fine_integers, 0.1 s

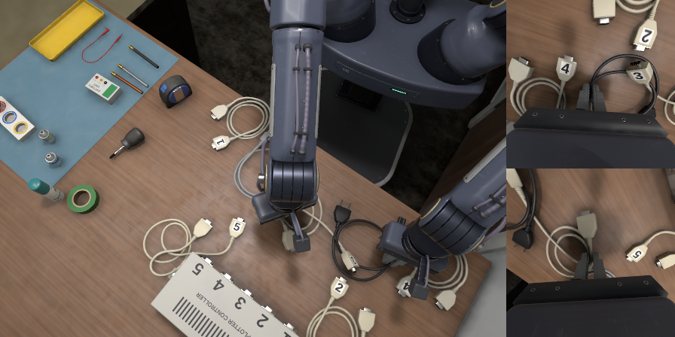R 586 -78 36, 0 1 -100, 71 -70 0, 9. L 573 166 16, 14 0 -99, 0 -100 0, 6. Camera 762 -58 771, -31 -15 -94, -43 90 0
58575,-7751,3637,-28934,-12114,-34,919,57265,16601,1581,31300,64,2208,558

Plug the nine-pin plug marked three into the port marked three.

59061,-10430,3954,-28719,-12823,-4,691,57275,16681,1577,31326,96,2219,560
